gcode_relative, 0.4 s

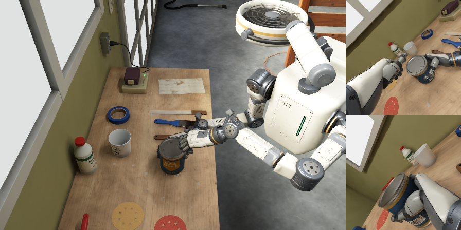R 440 -298 83, 79 61 -5, 61 -79 1, 96, tips 15 -10 123, 21 108 121, 4 106 125, -13 108 121, -28 110 98. L 426 -197 196, 9 -15 -99, -53 83 -17, 0, tips 64 -96 80, 23 -58 88, 5 -59 92, -13 -55 87, -29 -51 76. Camera 988 301 1119, -48 -53 -70, -74 67 0

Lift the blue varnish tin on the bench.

T1 G91 G1 X-0.4 Y-0.2 Z0.6 A0.0 B0.0 C0.0 S87.5
T1 M100 (little) 0.0 -2.6 1.7
T2 G91 G1 X0.0 Y0.0 Z-0.5
